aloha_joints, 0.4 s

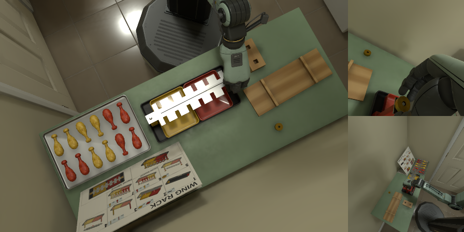R joints -44 -5 119 -10 -79 14, 419 301 1014, 0 -1 -100, 88 47 0, 31, tips 19 31 149, 31 81 150, 8 81 150, -14 50 70. Torso joints 833. Base. Camera 720 199 2028, -11 -5 -99, -31 95 -1
[-0.763, -0.085, 2.076, -0.176, -1.372, 0.253, 0.27, 0.019, 0.031, 0.149, 0.031, 0.081, 0.150, 0.008, 0.081, 0.150, -0.014, 0.050, 0.070, 0.833, 0.000, 0.000, 0.000]

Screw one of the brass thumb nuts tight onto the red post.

[-0.579, -0.051, 2.041, 0.242, -1.391, -0.379, 0.26, 0.019, 0.032, 0.149, 0.031, 0.081, 0.150, 0.008, 0.081, 0.150, -0.014, 0.049, 0.079, 0.833, 0.000, 0.000, 0.000]
